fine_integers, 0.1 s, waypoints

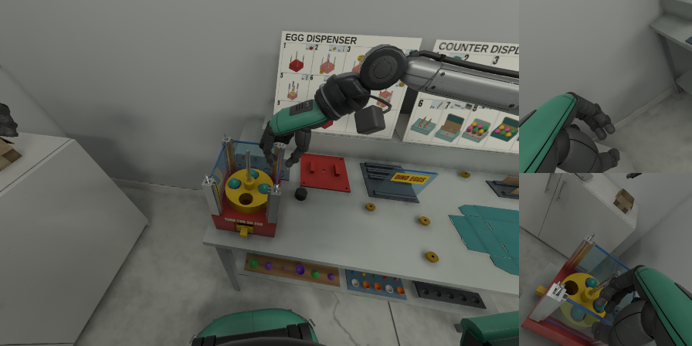R 415 -89 1017, 1 5 -100, 30 95 5, 18, tips 15 30 125, 24 63 126, 6 63 125, -10 40 66, -22 39 59. L 456 433 1086, 0 -1 -100, -97 26 0, 19, tips 15 -30 124, 23 -64 125, 6 -64 126, -10 -40 66, -22 -39 60. Base. Head -6 41. Camera 136 -9 1297, 66 -8 -75, -11 -99 1
41453,-8947,101684,4806,30972,826,1801,1471,3015,12451,2381,6301,12566,630,6332,12548,-972,4008,6581,-2167,3885,5926,45559,43315,108633,19066,-24875,109,1896,1533,-3001,12429,2342,-6398,12547,626,-6396,12566,-978,-4014,6579,-2153,-3915,5987,0,0,0,-1065,7229

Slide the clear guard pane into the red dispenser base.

41793,-16628,102812,9436,29977,623,1698,1467,3078,12451,2379,6240,12565,584,6271,12548,-980,4020,6542,-2148,3873,5884,45548,43212,108650,18901,-25008,103,1910,1531,-3010,12429,2340,-6402,12546,622,-6322,12469,-977,-4013,6586,-2136,-3917,5996,-34,19,6,-1043,7223
